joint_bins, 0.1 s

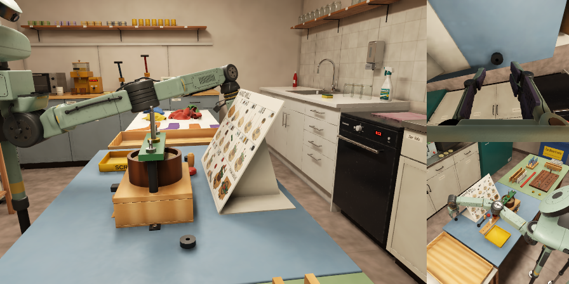R joints 15 105 -93 44 -90 89 -129, 957 58 76, 24 -10 -97, 39 92 0, 49. Torso joints 596. Base. Camera 545 -1021 337, 25 94 -25, 96 -26 -1

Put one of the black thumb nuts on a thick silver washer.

129 126 127 131 127 126 129 104 128 128 128 128
